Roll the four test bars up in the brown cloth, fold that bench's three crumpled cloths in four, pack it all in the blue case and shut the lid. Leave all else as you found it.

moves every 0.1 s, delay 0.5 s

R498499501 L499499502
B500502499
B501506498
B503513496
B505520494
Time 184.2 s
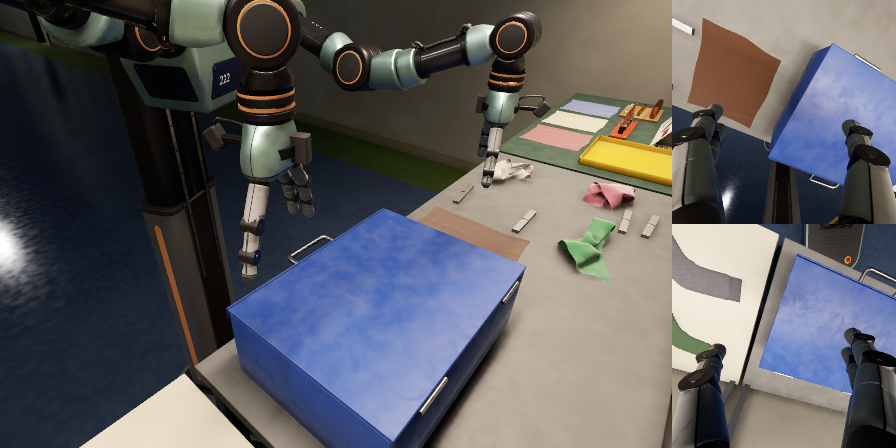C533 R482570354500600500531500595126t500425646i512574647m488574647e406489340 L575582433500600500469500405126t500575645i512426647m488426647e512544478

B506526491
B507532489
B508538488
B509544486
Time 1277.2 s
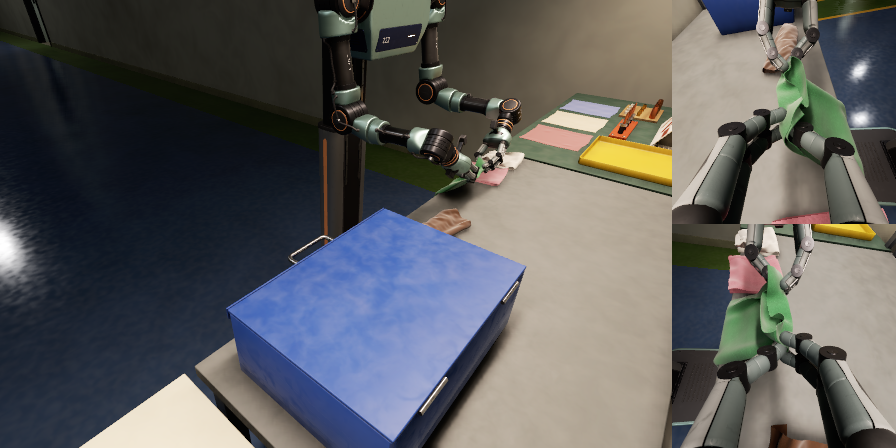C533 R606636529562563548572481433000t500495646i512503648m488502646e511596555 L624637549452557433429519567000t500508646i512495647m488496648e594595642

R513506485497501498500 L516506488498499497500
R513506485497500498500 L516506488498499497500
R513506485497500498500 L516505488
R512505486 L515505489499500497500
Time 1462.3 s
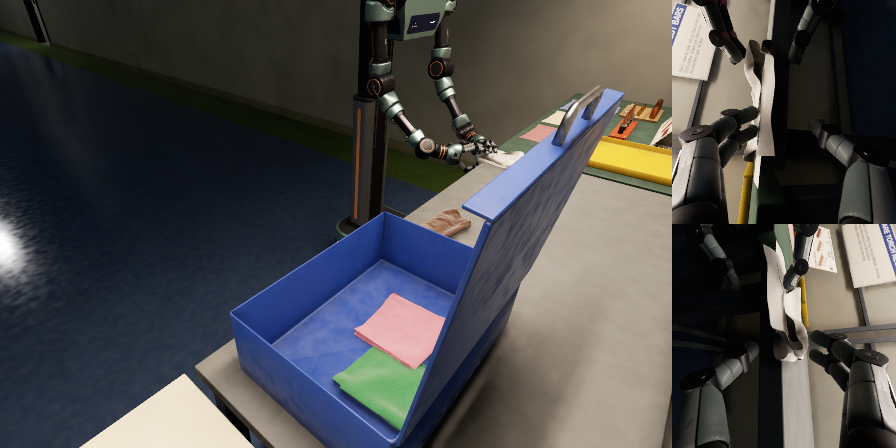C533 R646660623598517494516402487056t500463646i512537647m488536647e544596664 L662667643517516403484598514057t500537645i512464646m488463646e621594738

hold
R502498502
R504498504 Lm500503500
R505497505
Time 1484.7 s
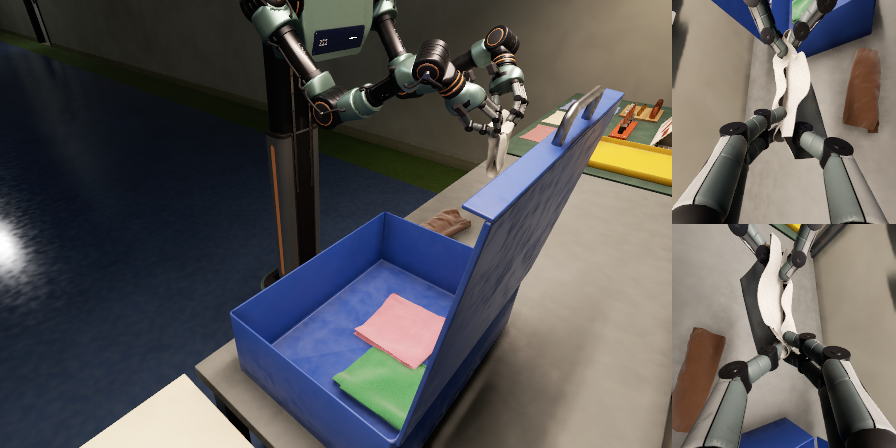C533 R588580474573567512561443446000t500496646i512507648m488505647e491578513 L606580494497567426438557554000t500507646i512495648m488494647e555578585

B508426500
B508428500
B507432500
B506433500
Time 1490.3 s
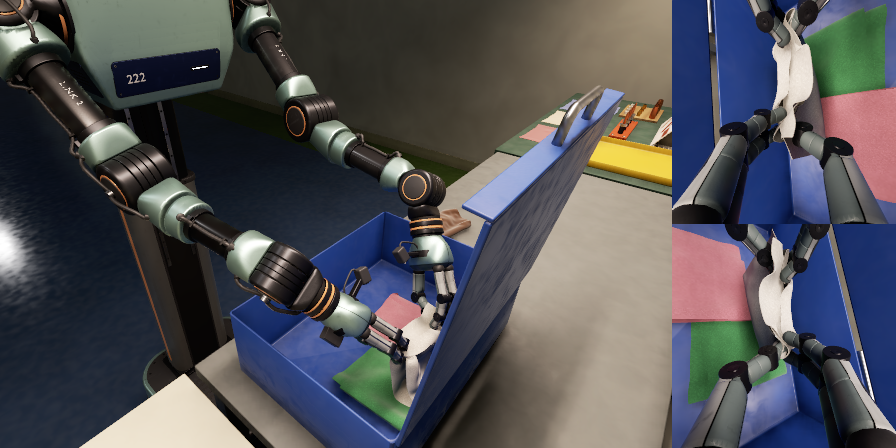C533 R523631360573568501553443437000t500496646i512507648m488505647e414576402 L543631377508577437446557562000t500507646i512495648m488494647e483571470

hold
R498498501
R497499502 L498499503
R495501504500499501500 L495501505500499500500
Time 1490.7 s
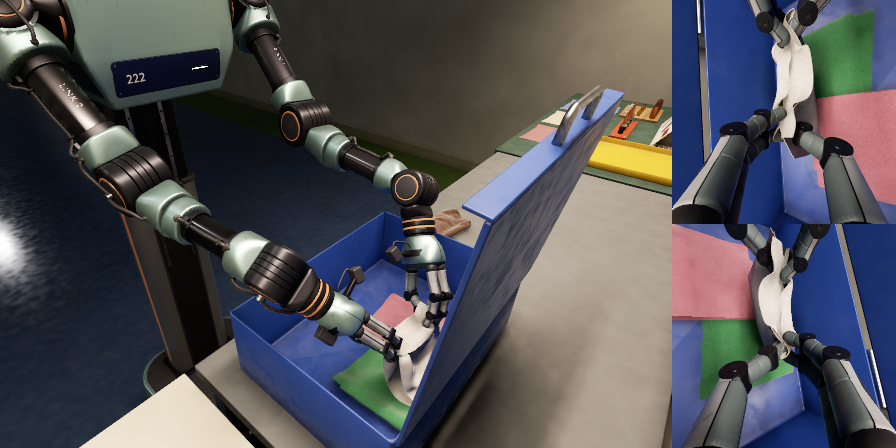C533 R521632360573569501554444438000t500496646i512507648m488505647e413577403 L541632378508578438445556563000t500507646i512495648m488494647e481573471

R493503505 L492503507
R492503505500498501500 L491504508500498501500
R492504506501498502500 L491503508501498501500
R492503506 L491504508501498501500
R492503506500499501500 L492504508501498501500
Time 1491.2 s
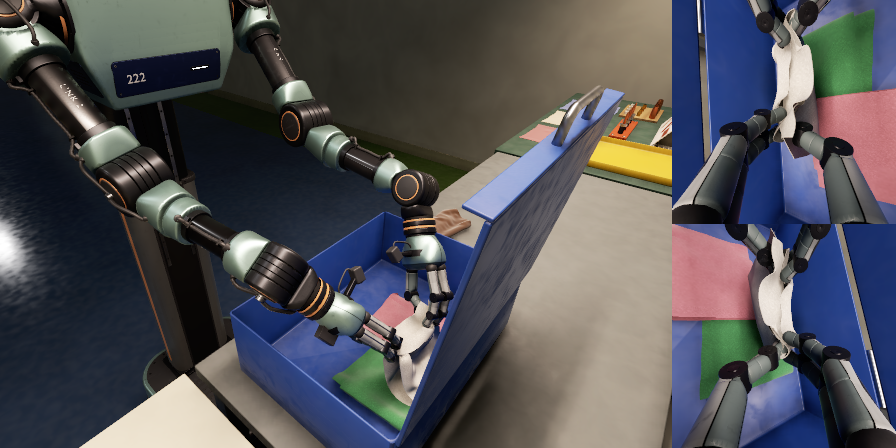C533 R521632361572569502555444438000t500496646i512507648m488505647e413577404 L541632378508578438445556563000t500507646i512495648m488494647e481574472

R493504506500498501500 L492504509501498501500
R493504505500498501500 L491504508500498501500
R492504505500498502500 L492504507500498501500
R492505505 L492505507
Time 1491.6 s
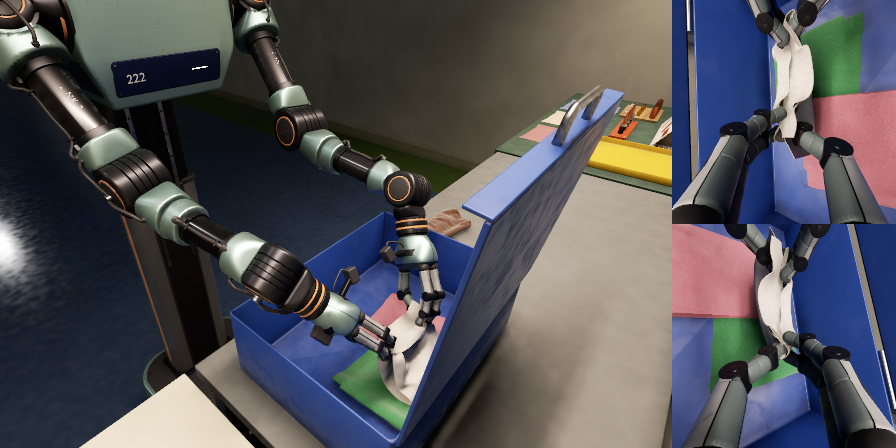C533 R518634363571570504557446439000t500496646i512507648m488505647e411579405 L538634381509578439443554561000t500507646i512495648m488494647e477578474

R493505506501499501500 L492505507501499501500
R493506506501499502500 L492506508501499502500
R493505505501499502500 L493505507501498501500
R493506506501499501500 L493506507501498501500
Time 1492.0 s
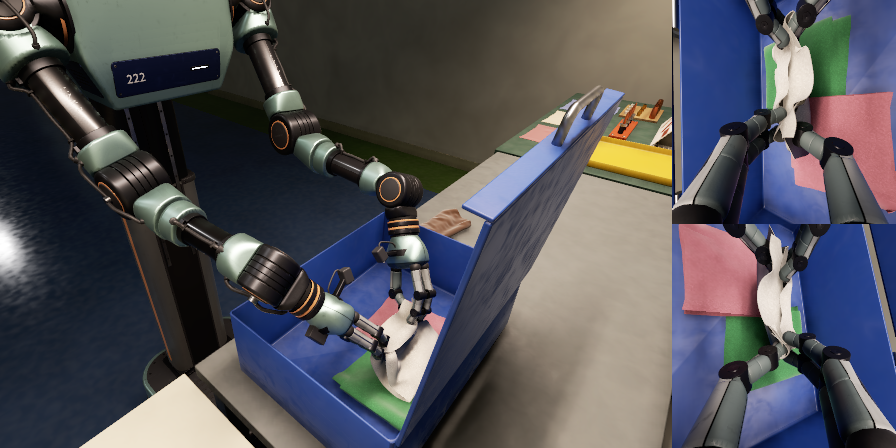C533 R516637365570571506560447440000t500496646i512507648m488505647e410580407 L534636384509579439440553560000t500507646i512495648m488494647e473581477

R492506505501499501500 L492506507501499501500
R492505505500499502500 L492505507501499501500
R493505505500498502500 L492506507501499501500
R494505505 L493505507501499501500
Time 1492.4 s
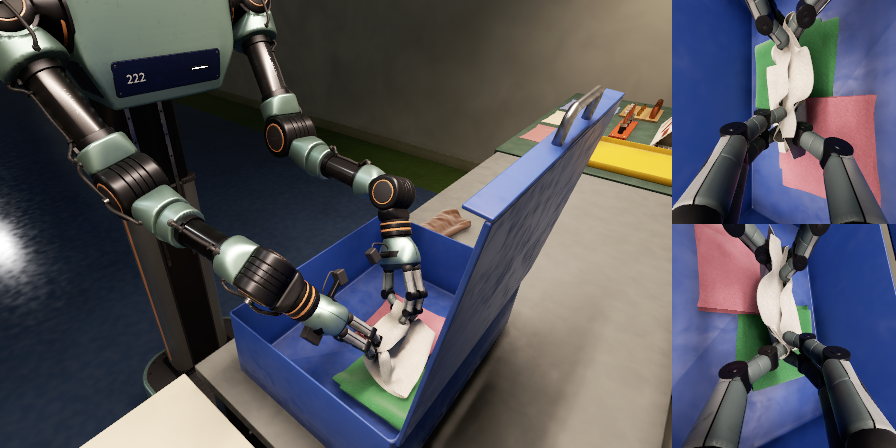C533 R513639367568573508562449441000t500496646i512507648m488505647e409581408 L532639387509580440438551559000t500507646i512495648m488494647e470583478

R496502503
L498500502
L499499501500500500500
R499499500
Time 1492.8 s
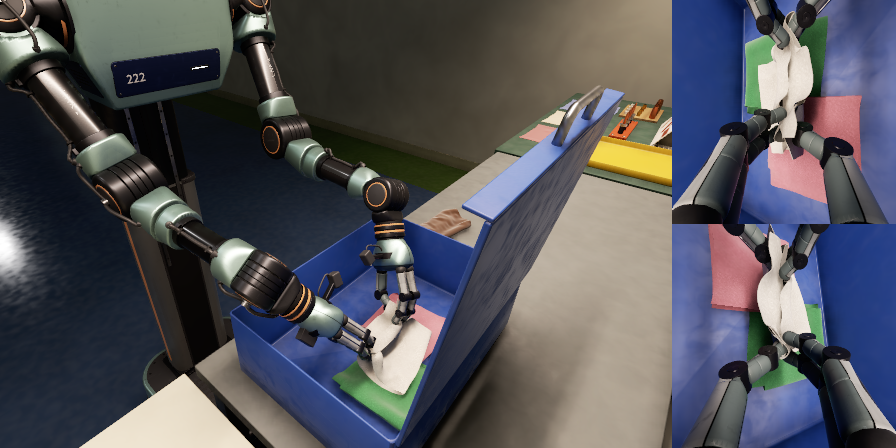C533 R511642370566574510564451441000t500496646i512507648m488505647e407583409 L529642389509581442436549559000t500507646i512495648m488494647e467585480

R498500501500500501500 L499500502
R495501503501500502500 L496501504501499501500
R494503505502499502500 L494503506502499502500
R493504506502499502500 L493504507502499503500
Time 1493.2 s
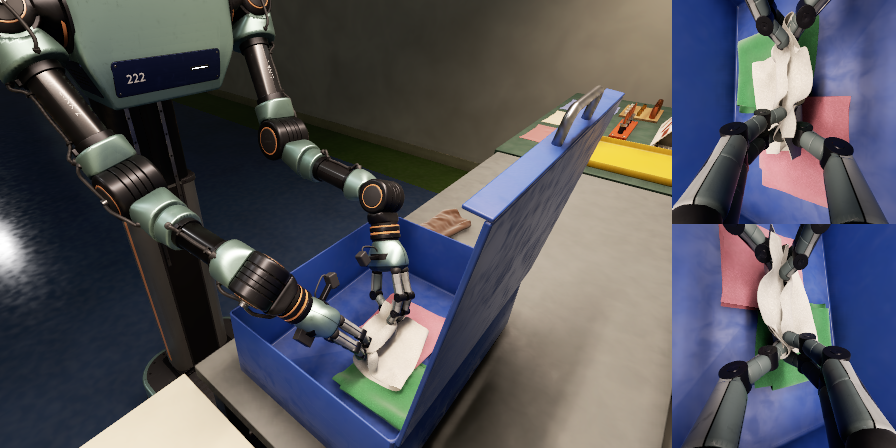C533 R510643371566575511565451442000t500496646i512507648m488505647e407583409 L527643390508581442435549559000t500507646i512495648m488494647e467586481

R492504506502499503500 L493504507502499503500
R492504506503500503500 L493504506503499502500
R492504506503500503500 L493504506503500502500
R492504505503500503500 L493503506503500503500
R493502505502499502500 L493502507503500503500
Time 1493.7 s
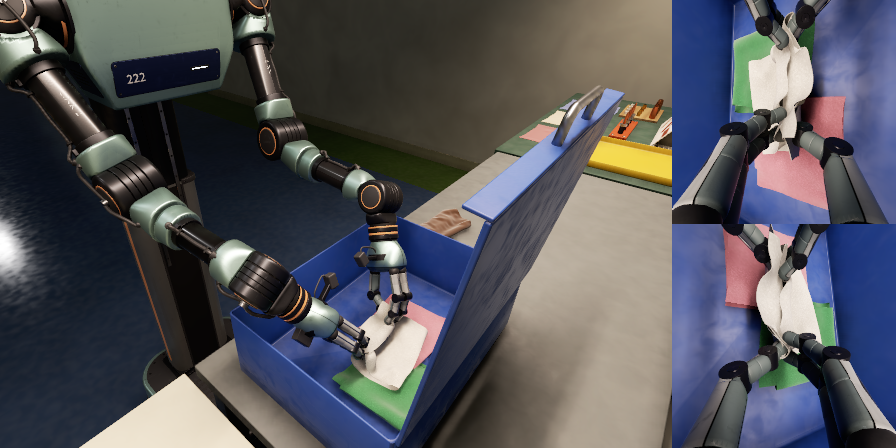C533 R508645372564576513567454441000t500496646i512507648m488505647e406583409 L526645392507582443434546559000t500507646i512495648m488494647e466586482

R493502506502499502500 L494502506503500503500
R494502505502500502500 L494502505502500502500
L497501504
R498499501501500501500
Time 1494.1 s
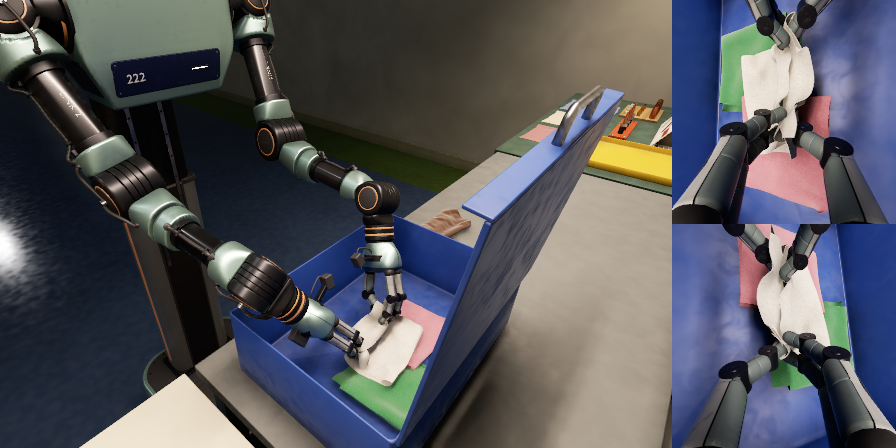C533 R505647374561578516569459440000t500496646i512507648m488505647e406584410 L523647394504584446432541560000t500507646i512495648m488494647e465587482

L500498501
hold
Rt500530480i500476486m500477487 Lt500470480i500525485m500523487
Rt500510492i500494495m500495495 Lt500489492i500506495m500505496
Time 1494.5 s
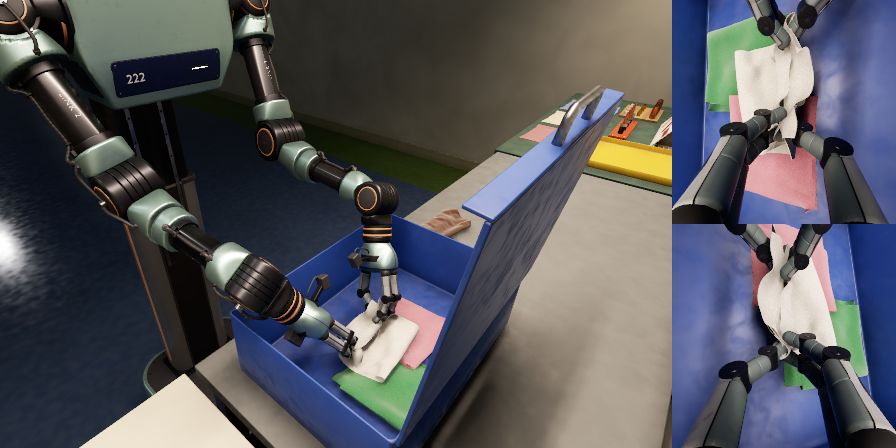C533 R503648376558579518570463439000t500496646i512507648m488505647e405584410 L520648396501586449430537561000t500507646i512495648m488494647e464587482

Rt500477500i500523500m500524500 Lt500521500i500477500m500476501
Rt500463501i500536500m500539500 Lt500539500i500461500m500463500
R499498501t500454500i500536500m500540500 L499498501501500501500t500542500i500460500m500463500
Rt500471499i500525499m500526499 Lt500526499m500475498
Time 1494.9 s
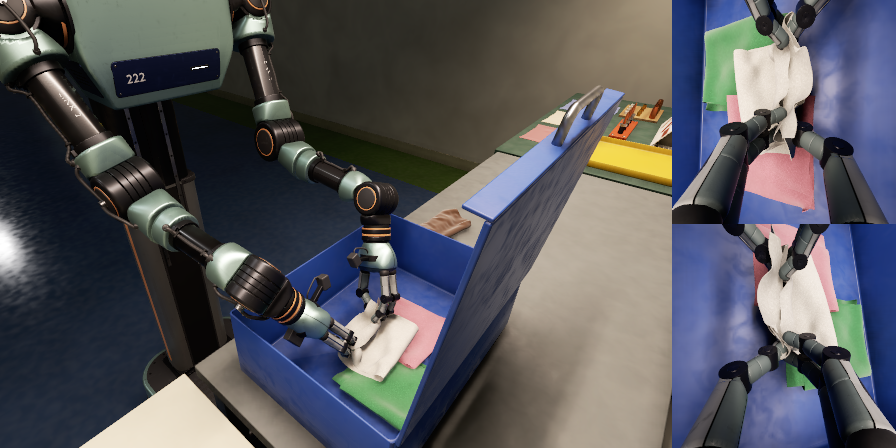C533 R503648376558579519570464439000t500496646i512507648m488505647e405584410 L520648396501586449430537561000t500507646i512495648m488494647e464587482

R499498502501500500500t500488499m500511499 Lt500510499i500488499m500489499
Lt500502500i500496499
Ri500501500 Li500499500
R499498500500500501500
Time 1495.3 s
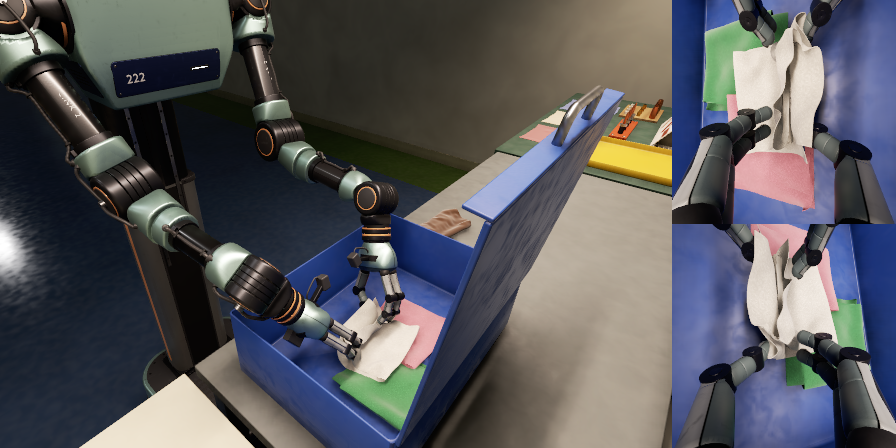C533 R503648376558580519570463439054t500465647i512535648m488536648e405584410 L521648397501586450430536561056t500538646i512465648m488465648e464587482

L499498501
L499498501500500501500
R499498502501500500500 L498498501501500501500t500499500
R498497502501500501500 L498496501501500501500
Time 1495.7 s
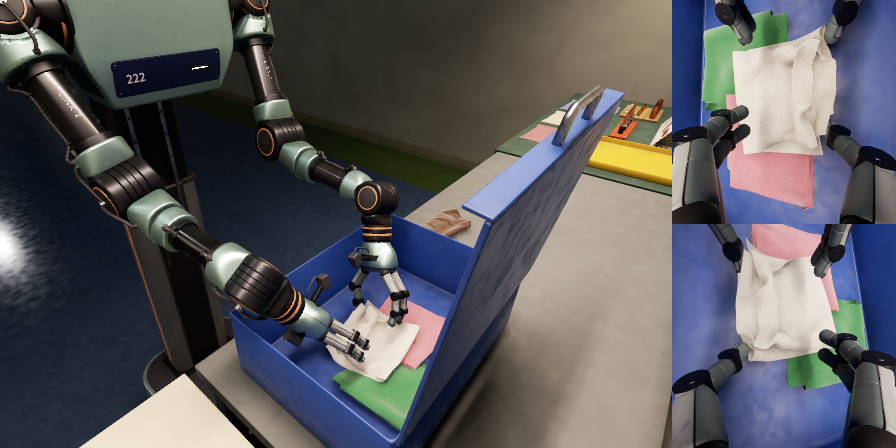C533 R503648376558579520570464439077t500452646i512547647m488546647e405584410 L521648397500587450430536561078t500548645i512453647m488454647e465587482

R497495502501500501500 L497495502501500501500
R497495503502500501500 L498495502501500502500
R497495503502500502500 L497496503501500502500
R497496502502500502500 L498495502501500502500
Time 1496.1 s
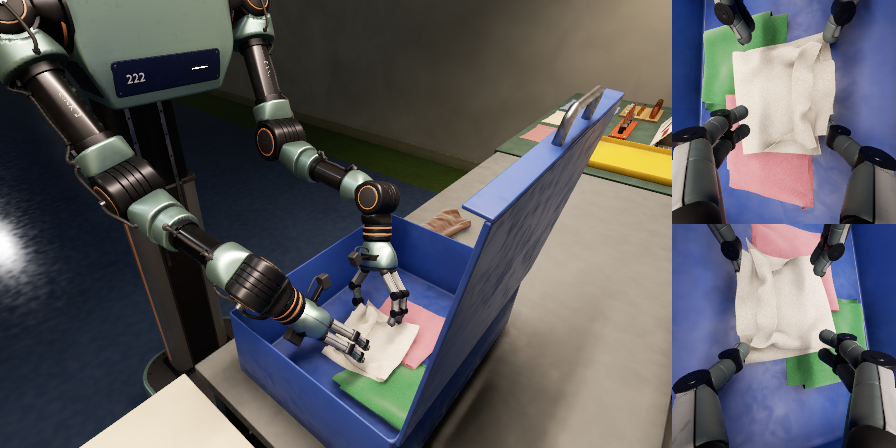C533 R503648376557580520571465438077t500452646i512546647m488546647e406584410 L520648397499587451429535562078t500548645i512453647m488454647e465587482

R498495502 L497496503502500502500
R497495502501500502500 L497495502502500502500
R497496502502500502500 L497496502
hold
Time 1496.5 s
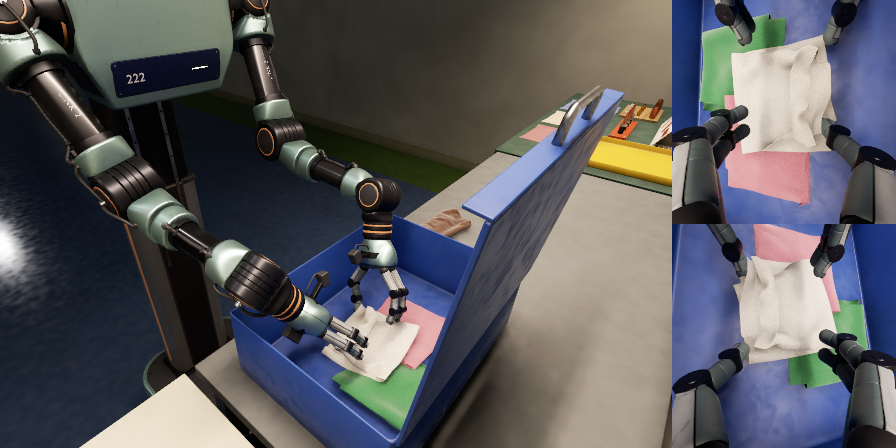C533 R502646377555581522571468437077t500452646i512546647m488546647e405584410 L520646397497588452428532562077t500548645i512453647m488454647e465587482

R498499501
hold
hold
L499498501
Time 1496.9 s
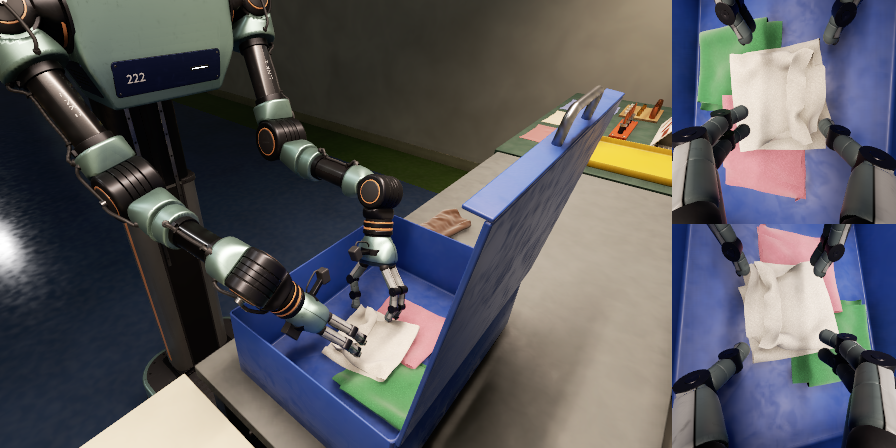C533 R501645378553581523572471437077t500452646i512546647m488546647e406584410 L519645398495589454428529563077t500548645i512453647m488454647e465586482

R500498501e501503499 Le502503499
Re501509501 Le501508499
Re501514501 Le501513498
Re501515501 Le501514498
R499499501e501514501 Le502513498
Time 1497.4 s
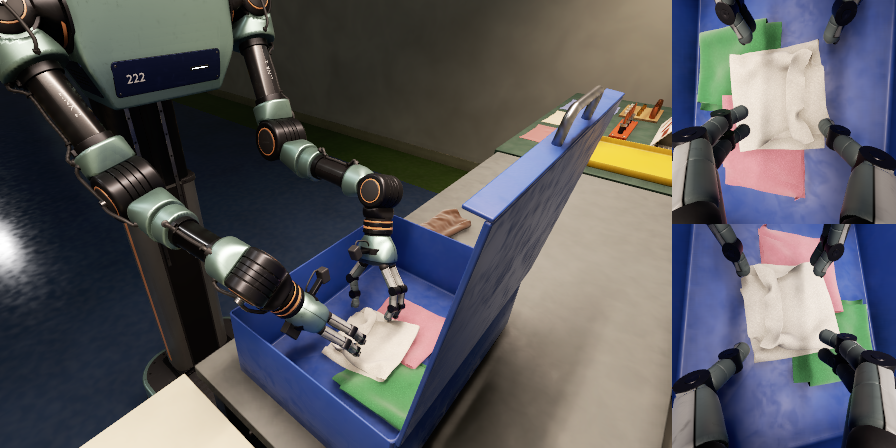C533 R501645378553581524572472437077t500452646i512546647m488546647e406584410 L519645398495589454428529563077t500548645i512453647m488454647e465586482

Re501509500 L499499500
hold
hold
R499499500
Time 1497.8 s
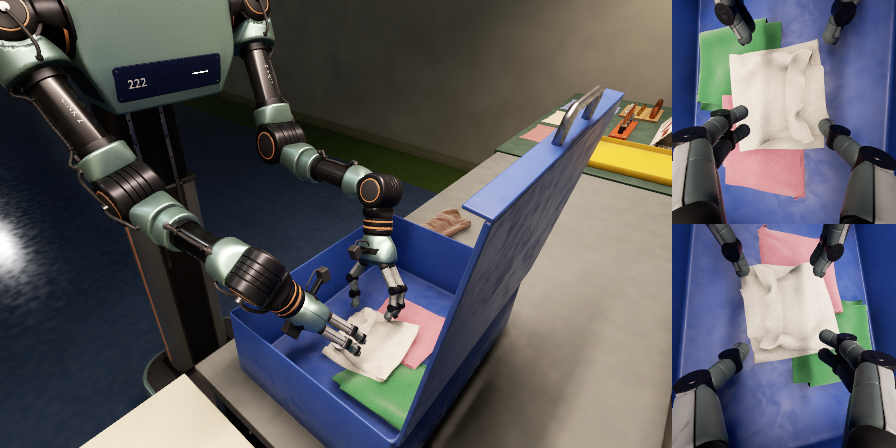C533 R501645378553581524572472437077t500452646i512546647m488546647e406589411 L519645398495589454428529563077t500548645i512453647m488454647e465591481

hold
hold
R504499499498500499500t500503500i500497500m500497500 L499499501500503502500t500497500i500503500m500503500
R509499497497500498500t500511500i500489500m500488500 L499499502501505504500
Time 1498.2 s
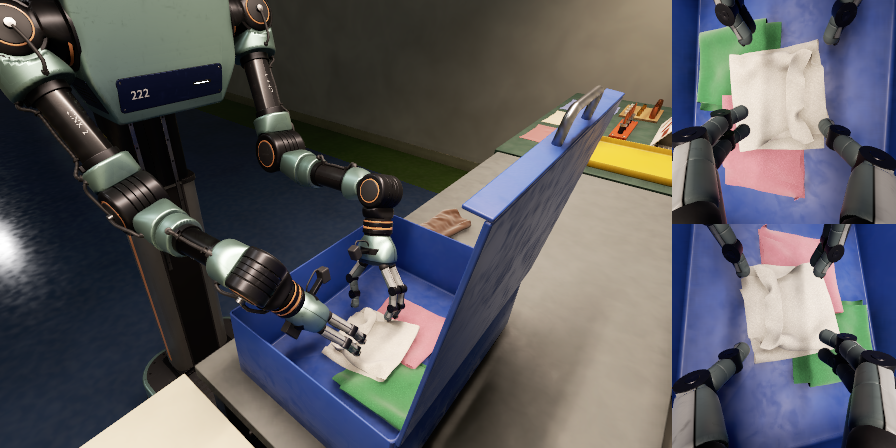C533 R501645378553581524572472437077t500452646i512546647m488546647e406592411 L519645398495589454428529563077t500548645i512453647m488454647e464594481

R512500496497500497500i500488500 L500499502501506505500t500489500i500508500m500508500
R512500496497500497500t500510500i500488500m500488500 L500499501501506505500t500498500i500503500m500503500
R511500497497500497500t500512500i500488500m500488500 L499499501501506505500t500501500i500500499m500499500
R510499496497500497500t500512500i500488500m500488500 L499499502500506505500i500498500m500497500
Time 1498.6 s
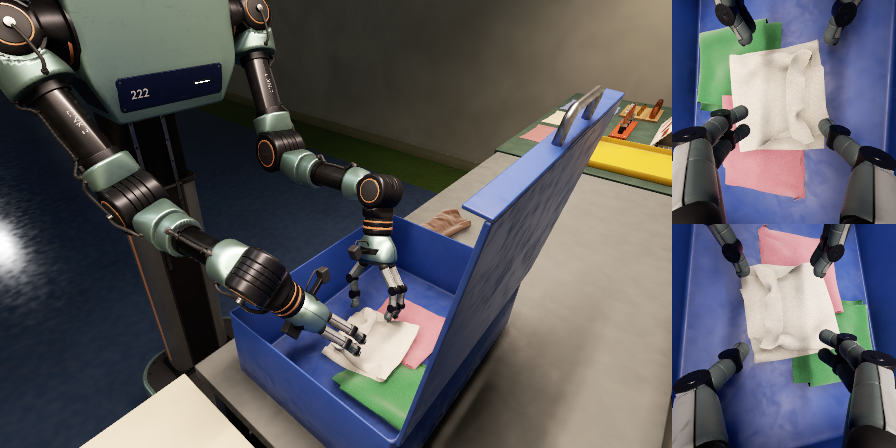C533 R502645378553581523572471437076t500453646i512546647m488546647e406591411 L518645398493588454428528564076t500547645i512453647m488454647e465594481

R510499496497500497500t500513500i500487500m500488500 L499499502500505505500m500498500
R511499497497500497500t500509499i500492500 L498499502501506505500
R512499497497500497500t500510497i500493498m500493498 L499499501501506505500
R511500496497500497500t500504500i500496500m500497500 L499499501501506504500
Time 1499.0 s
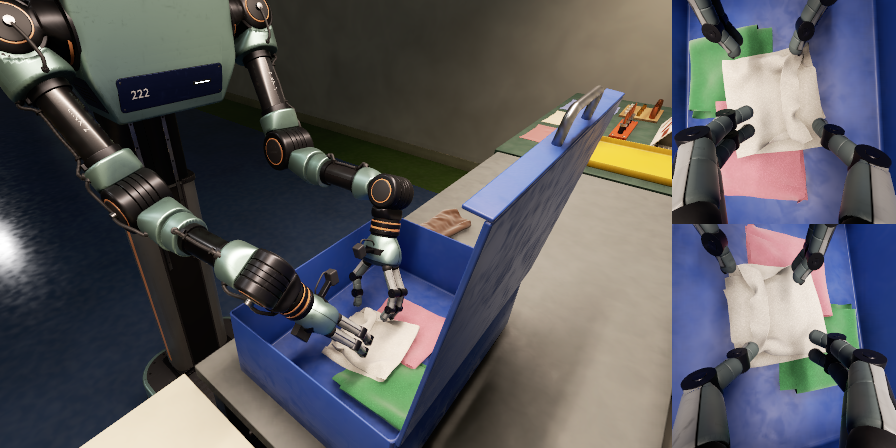C533 R507645376556580520571465438050t500466646i512532647m488532647e409589409 L518645399483588456432522570067t500542645i512458647m488459647e471591480

R511499496497500497500t500506498i500495498m500495498 L499499501500506504500
R511499497498500497500t500514494i500488496m500489496 L499499501500506505500
R511499497498500497500t500502500i500499500m500499500 L499498502501506505500
R511499496497500497500t500507498i500494499m500495499 L499498502501505505500
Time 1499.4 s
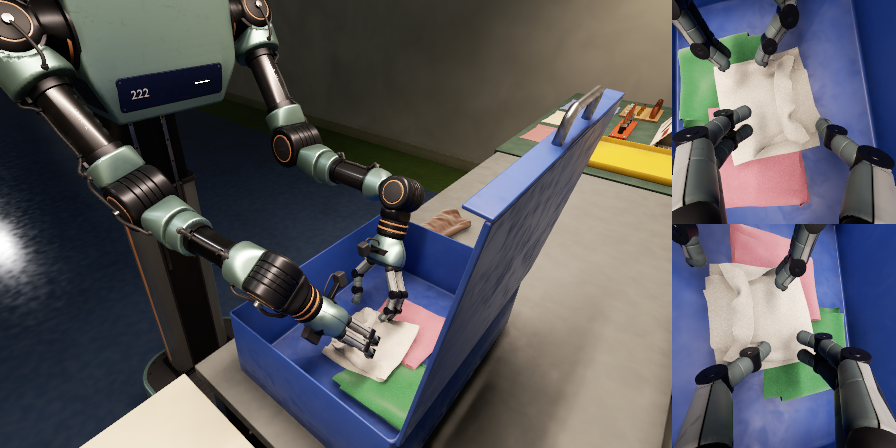C533 R512645374560579517569460440025t500479645i512521647m488521646e411587408 L518645399473587459437516576070t500544645i512457647m488457647e476588478

R509500496497500497500t500492504i500505503m500504503 L498500501501505504500
R508501497497500498500 L498501501500505503500
R504503499498501498500 L497502501500503502500
R501505500 L497504501
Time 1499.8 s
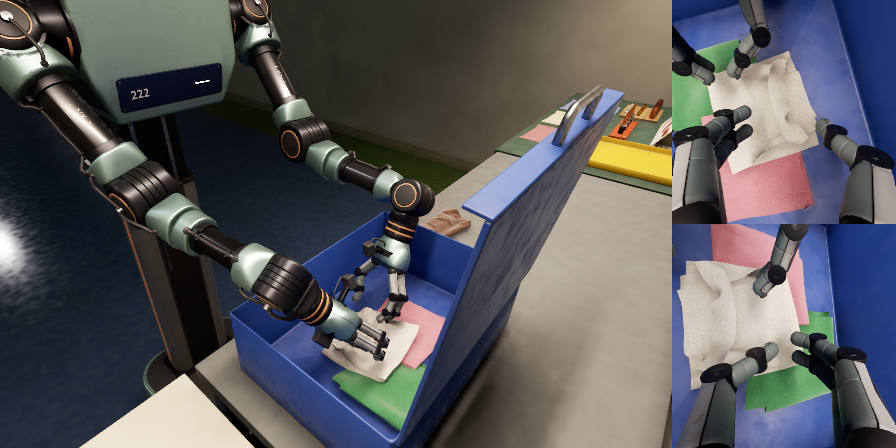C533 R517645372563577514568455441006t500490642i512512644m488513644e414584406 L518645399464585462443512581071t500544645i512457647m488457647e481584476

R498507501499500499500i500501500 L497505501
R498506500498500499500 L496505500
R498506501 L496506500
R499507501499500499500 L496506500
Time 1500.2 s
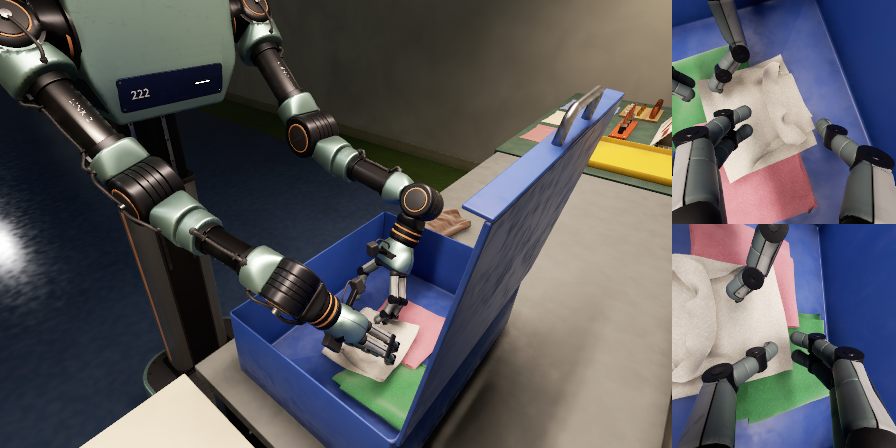C533 R521646370565575511566451443016t500483645i512516647m488516646e417581404 L517646400457583465448509585071t500544645i512457647m488457647e485580474

R499506501 L497505501
R498506501499500499500 L497505501
R498506501499500499500 L496506501
R498505500499500499500 L496505500
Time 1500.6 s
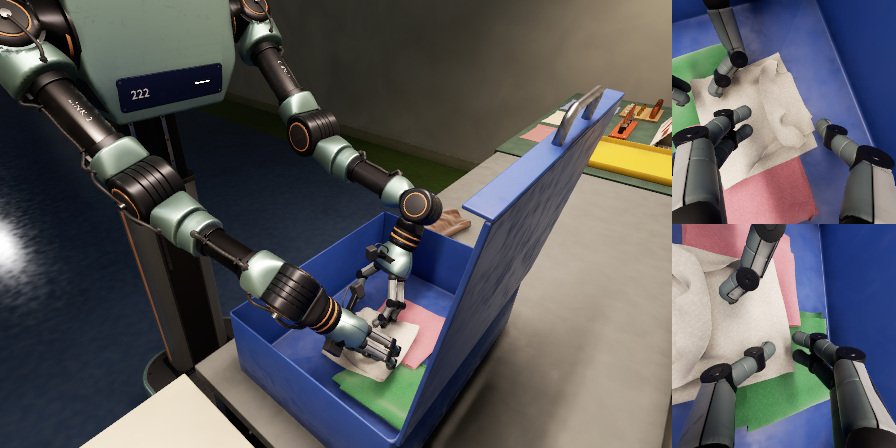C533 R521650370566574510565449444018t500482645i512517647m488517647e417581403 L516649399457583465448508585071t500544645i512457647m488457647e485579473

R498504501499500499500
hold
Rt500497501 L500499500
Rt500496502
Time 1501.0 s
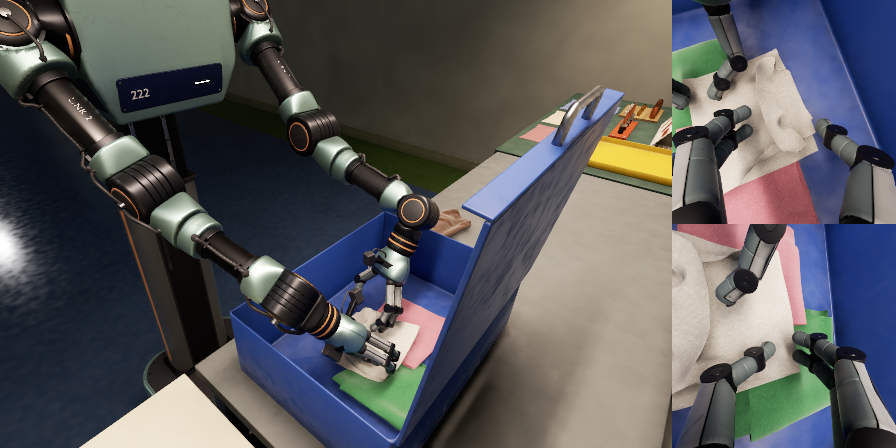C533 R522653370567573509564448444017t500483645i512517647m488517647e418580402 L515652399457583465448508585071t500544645i512457647m488457647e485579473

Rt500495502 Lt500496500i500504500m500504500
R498501501 L499500502t500488500i500512500m500512500
R498501501t500494502 L498501504t500488500i500512500m500512500
Rt500494502 L498501505t500488500i500512500m500512500
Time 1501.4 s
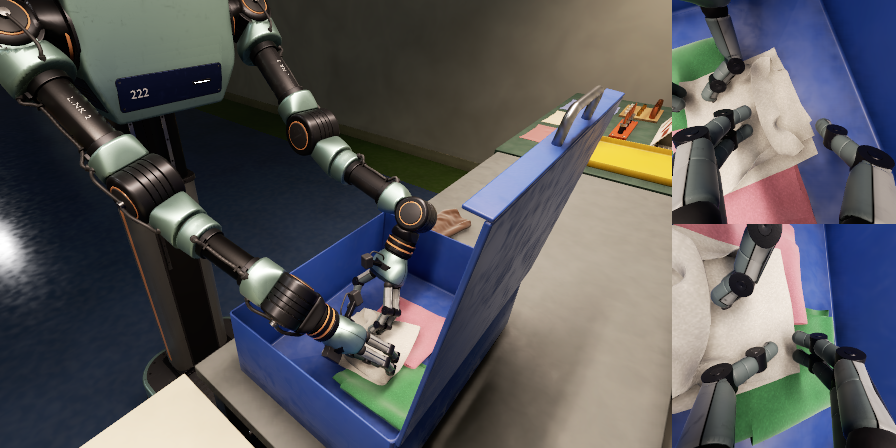C533 R522653370568573508564446445015t500485644i512517647m488517647e418580402 L515652399457583465448508585071t500544645i512457647m488457647e486578472

Rt500493503 L498500504t500488500i500512500m500512500
L498499504t500488500i500512500m500512500
L498499504t500489500i500512500m500512500
Rt500493502 L498499504t500492498i500507498m500507498
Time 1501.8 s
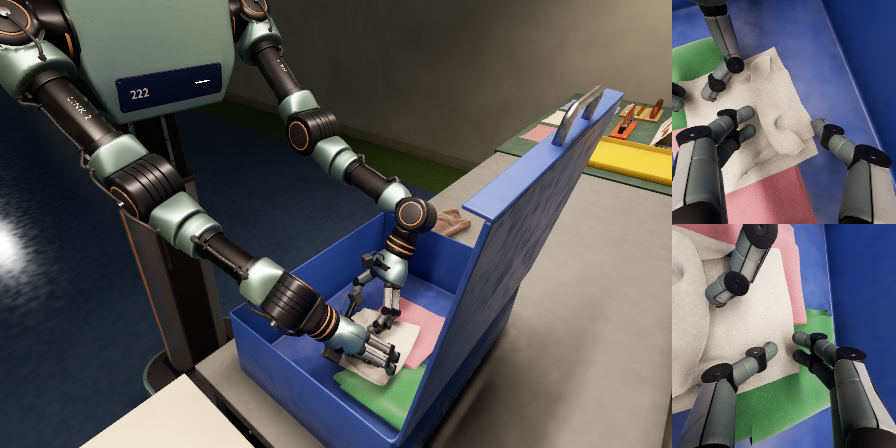C533 R522653370568573508564446445016t500484645i512517647m488517647e418580402 L515653400457583465448508585053t500536646i512465647m488465647e485579473

L498499504t500497500i500503500m500503500
L499499504t500493497i500506498m500506498
L499499504t500485494i500512496m500512496
Rt500493502 L498499504t500499500i500501500m500501500
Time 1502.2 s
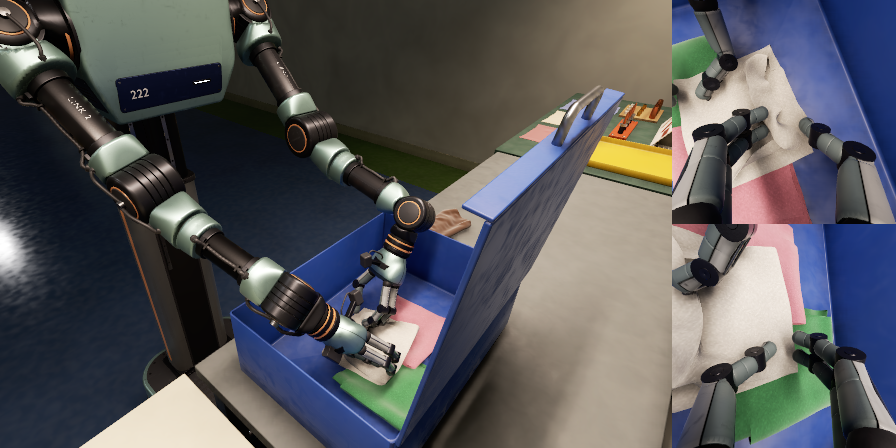C533 R522653370568573508564446445017t500483645i512517647m488517647e418580402 L514653401457584465448508585027t500522646i512478647m488478647e484581474

L498499504t500495499i500504499m500504499
L499499503t500509504i500494503m500494503
Rt500493502 L499499503
L499499504
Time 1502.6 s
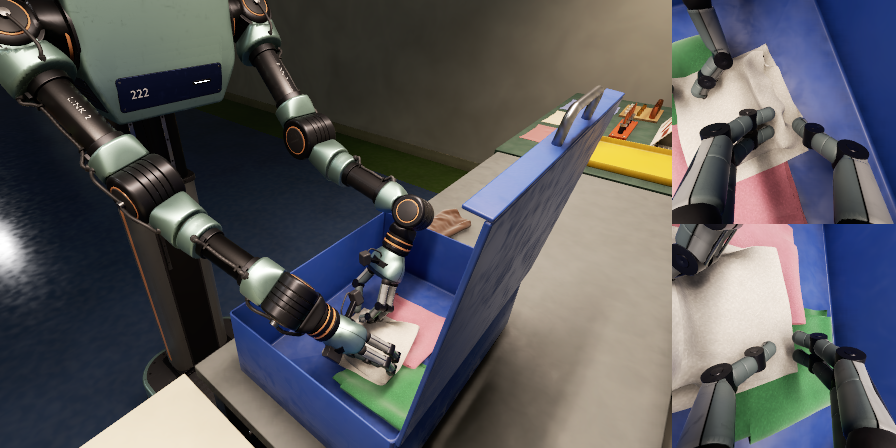C533 R522653370568573508564446445017t500483645i512517647m488517647e418580402 L514653403457584465448509585010t500513643i512486645m488486645e483583476

L499499504
L498499504
L498499504
Rt500492502 L498500504
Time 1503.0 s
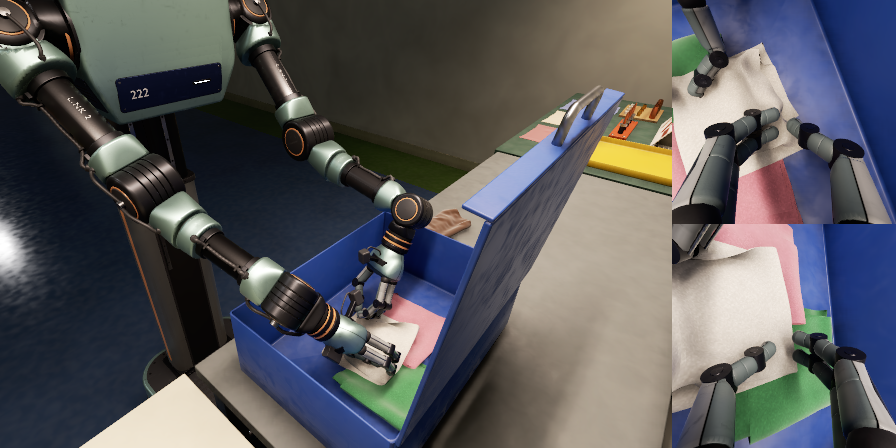C533 R522653370568573508564446445017t500482645i512517647m488517647e418580402 L514653404457584465448508585013t500515644i512485646m488485646e482584477

L499499504
L498499505
L498499506
L497500507
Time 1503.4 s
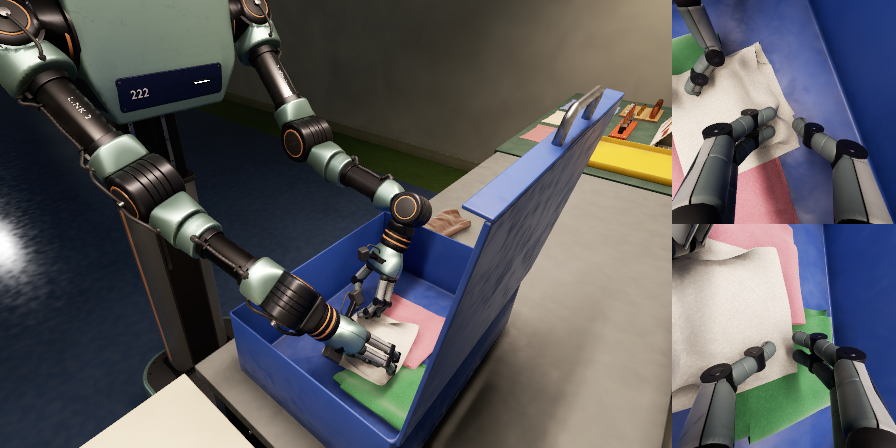C533 R522653370568573508564446445017t500482645i512517647m488517647e418580402 L513653406457584465448508585018t500518645i512483647m488483647e481585479

L497500506
L497500507
L497499506m500501499
L498499504
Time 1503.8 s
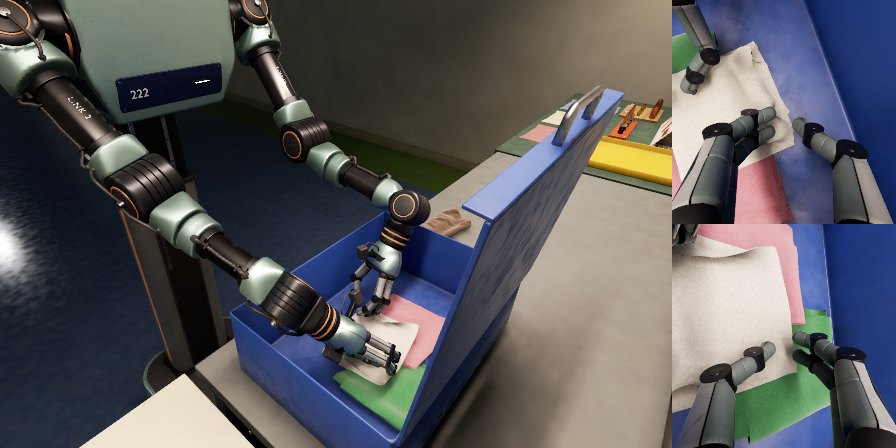C533 R522653370568573508564446445018t500482645i512517647m488517647e418580402 L513653408457584465448508585018t500518645i512483647m488483647e480587481

hold
hold
Lm500501500
L500499500
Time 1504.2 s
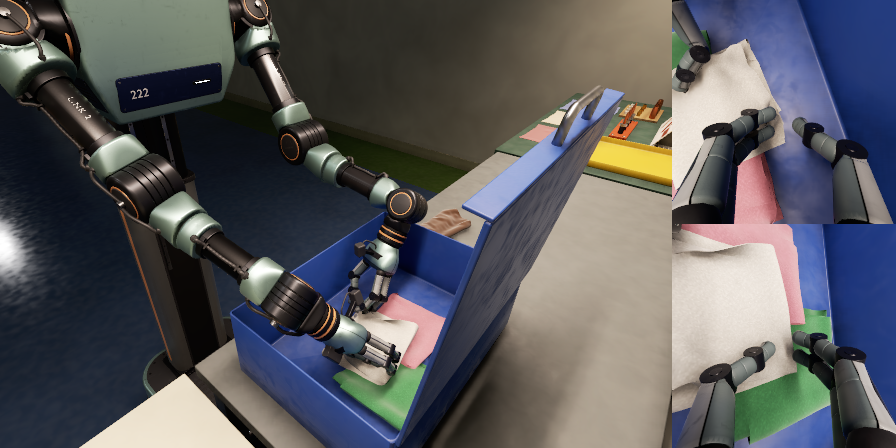C533 R522653370568573508564446445018t500482645i512517647m488517647e418580402 L512653410457584465448509585018t500518645i512483647m488482647e478589483

L501495499
L501492499
L501490498
L501491498
L502490498
L502490498
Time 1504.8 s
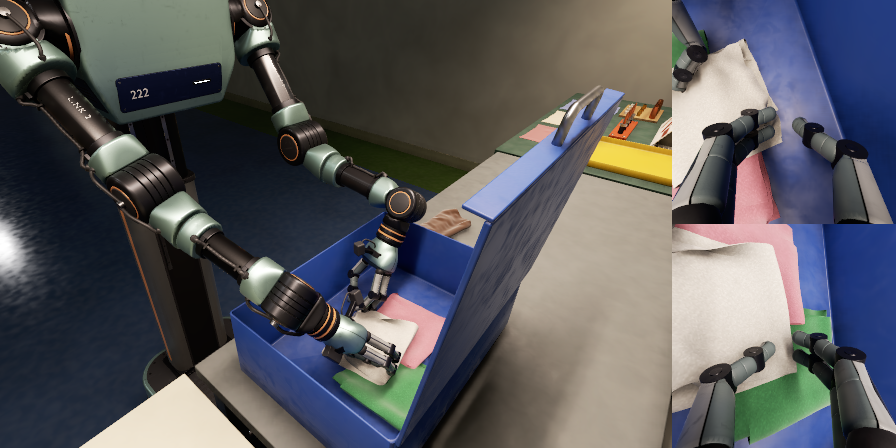C533 R522653370568573508564446445018t500482645i512517647m488517647e418580402 L512653410457583465448508585018t500518645i512483647m488482647e478589483

L502491496
L501492493
L501494490
L501495489
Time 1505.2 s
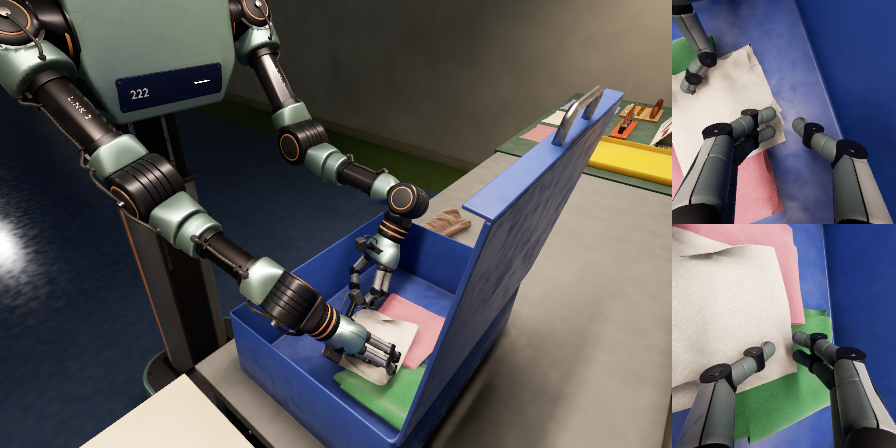C533 R522653370568573508564446445018t500482645i512517647m488517647e418580402 L512649410457584465448508585018t500518645i512483647m488483647e479589483

Rt500493503 L501496488
L500496488
L500496488
Rt500494502 L501496489
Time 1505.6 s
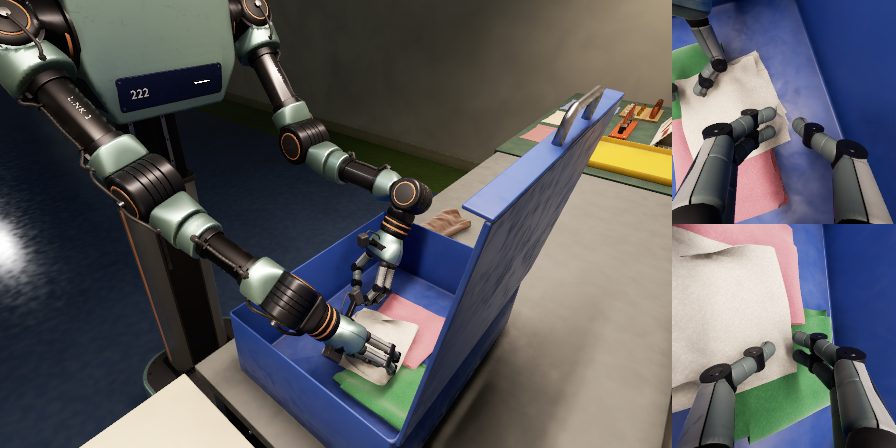C533 R522653370568573508564446445018t500482645i512517647m488517647e418580402 L513646407457583465448509585018t500518645i512483647m488483647e480587480

L501497493
hold
hold
hold
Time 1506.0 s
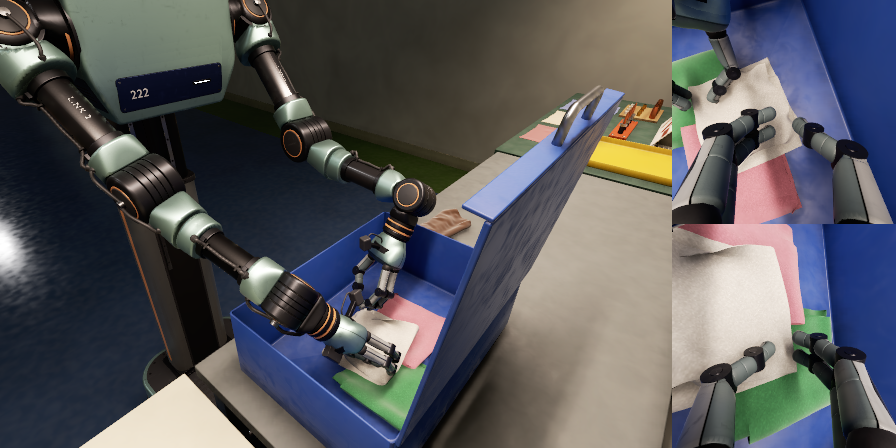C533 R522653370568573508564446445018t500482646i512517647m488517647e418580402 L514644402457583465448508585018t500518645i512483647m488483647e482584476

Rt500493501 L499503500
L499507500
L500508499501500499500
L500508499
